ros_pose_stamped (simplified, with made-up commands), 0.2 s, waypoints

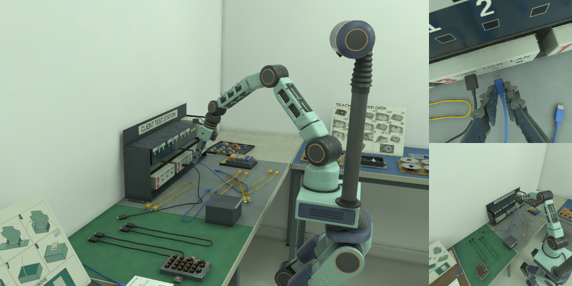R 645 -229 895, 38 0 -92, 0 -100 0, 15. Base. Camera -80 1624 1536, 31 -91 -27, -95 -33 2
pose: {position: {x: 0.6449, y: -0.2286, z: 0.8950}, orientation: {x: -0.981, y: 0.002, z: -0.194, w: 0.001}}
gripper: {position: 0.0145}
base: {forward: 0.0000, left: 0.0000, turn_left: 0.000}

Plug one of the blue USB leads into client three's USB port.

pose: {position: {x: 0.6492, y: -0.2272, z: 0.8926}, orientation: {x: -0.981, y: -0.001, z: -0.194, w: 0.000}}
gripper: {position: 0.0001}
